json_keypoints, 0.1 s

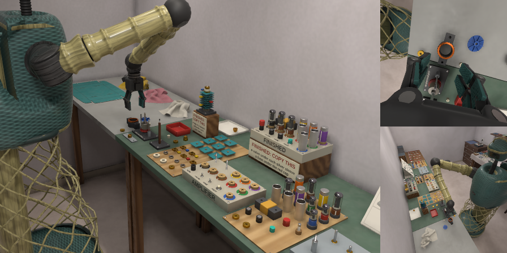R 535 44 126, 0 0 -100, 100 0 0, 66. Base. Camera -321 -1737 819, 52 77 -38, 83 -55 2
{"arm": {"points": [535.7, 43.5, 246.0, 492.1, 44.0, 126.1, 578.6, 44.0, 125.9]}, "base": [0.0, 0.0, 0.000]}

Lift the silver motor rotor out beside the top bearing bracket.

{"arm": {"points": [535.8, 0.3, 274.8, 498.7, 0.6, 154.9, 572.2, 0.6, 154.7]}}
